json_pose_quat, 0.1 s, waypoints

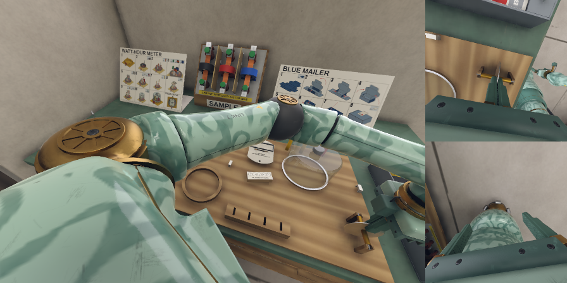R 167 -253 440, -1 0 -100, -63 -78 0, 110. L 522 -21 942, 0 -1 -100, -77 -64 0, 0. Base. Head 58 44. Camera 113 70 1369, 38 61 -69, 85 -52 0
{"right": {"position": [0.167, -0.253, 0.440], "rotation": [0.000, 0.943, -0.333, -0.005], "gripper": 0.110}, "left": {"position": [0.522, -0.021, 0.942], "rotation": [0.001, 0.906, -0.422, 0.003], "gripper": 0.000}, "base": [0.000, 0.000, 0.000], "head": [1.019, 0.767]}

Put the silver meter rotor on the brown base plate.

{"right": {"position": [0.168, -0.254, 0.440]}, "left": {"position": [0.521, -0.020, 0.957]}, "base": [0.000, 0.001, 0.000], "head": [1.016, 0.767]}
